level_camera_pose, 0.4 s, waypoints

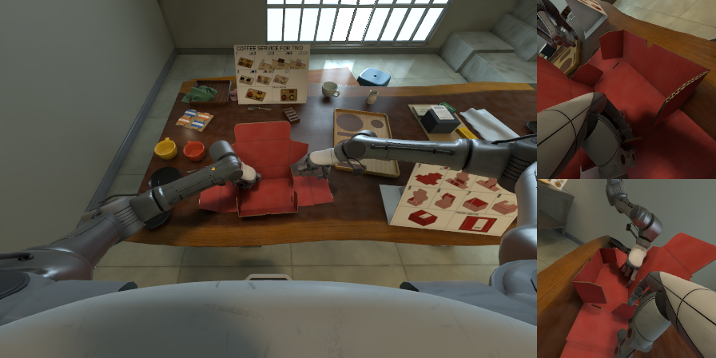R 168 643 422, -12 99 -2, -98 -11 15, 28, tips 14 19 122, 17 80 124, 7 47 80, -11 44 71. L -115 728 430, -32 94 10, -95 -31 -7, 0, tips 16 -29 126, 22 -43 126, 5 -41 109, -19 -127 127. Base. Head 0 57. Camera 757, 0 84 54, 100 0 0
R542661356488599498402489515028t500500500i500500500m500500500r500500500 L471682357468594510405469493000t500500500i500500500m500500500r500500500 B500500500 E500500

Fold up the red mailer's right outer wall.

R559671359486599499404487523025t500502500m500500501r500499500 L471684358465593508406466493000t501494495i499505497m500504496r498503501 E501500
